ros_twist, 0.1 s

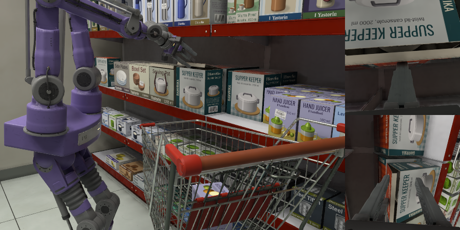R 461 189 1112, 61 59 -53, -38 -37 -85, 52. L 446 368 1098, 56 61 -55, -74 68 0, 0. Camera 651 -1306 1199, -18 96 -22, 98 18 0

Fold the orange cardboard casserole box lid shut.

right_twist: {linear: {x: 0.000, y: 0.000, z: 0.000}, angular: {x: 0.00, y: 0.00, z: 0.00}}
right_gripper: {position: 0.052}
left_twist: {linear: {x: -0.007, y: -0.009, z: -0.065}, angular: {x: -0.10, y: 0.13, z: 0.00}}
left_gripper: {position: 0.000}
